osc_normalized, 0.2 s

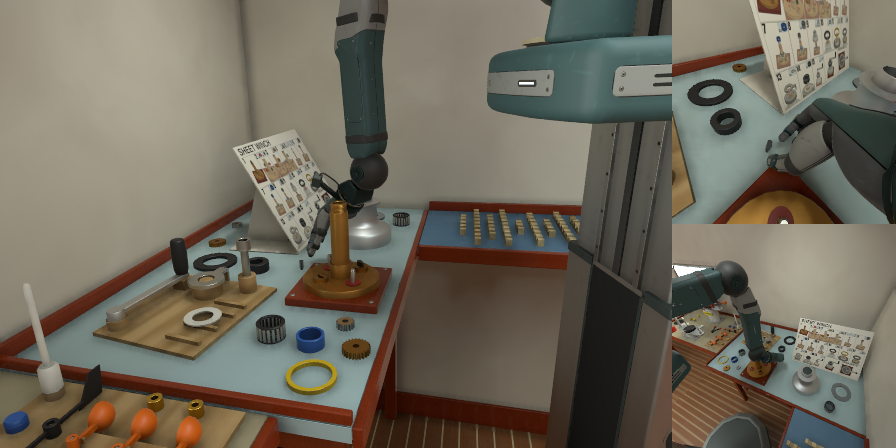R 438 -315 51, 49 18 -85, 12 -98 -14, 14, tips 15 26 125, 15 68 125, 6 43 74. Base. Camera 379 646 408, 0 -95 -30, -100 1 -4

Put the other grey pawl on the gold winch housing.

[0.049, -0.020, -0.014, 0.000, 0.000, 0.005, 0.70, 0.000, 0.000, 0.000, 0.000, 0.000, 0.000, 0.000, 0.000, 0.000, 0.000, 0.000, 0.000]
